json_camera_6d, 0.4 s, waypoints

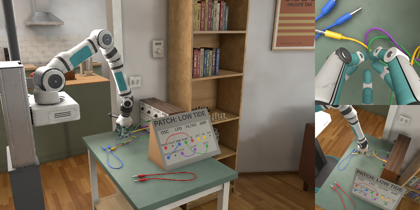R -233 193 1734, -20 87 46, 89 -3 45, 22, tips 0 -14 146, 16 -5 146, 9 13 147, -15 22 147, -25 -8 146. Base. Camera 735, -1 -96 -27
{"arm": {"position": [-0.233, 0.193, 1.734], "rotation": [-0.405, -0.496, 0.768, 0.892, -0.031, 0.450], "gripper": 0.022, "thumb": [0.000, -0.014, 0.146], "index": [0.016, -0.005, 0.146], "middle": [0.009, 0.013, 0.147], "ring": [-0.015, 0.022, 0.147], "little": [-0.025, -0.008, 0.146]}, "base": [0.000, 0.000, 0.000]}

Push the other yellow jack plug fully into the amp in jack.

{"arm": {"position": [-0.240, 0.195, 1.728], "rotation": [-0.614, -0.510, 0.603, 0.722, -0.052, 0.690], "gripper": 0.022, "thumb": [0.000, -0.014, 0.146], "index": [0.015, -0.005, 0.147], "middle": [0.010, 0.013, 0.147], "ring": [-0.015, 0.022, 0.147], "little": [-0.024, -0.008, 0.147]}, "base": [0.000, 0.000, 0.000]}
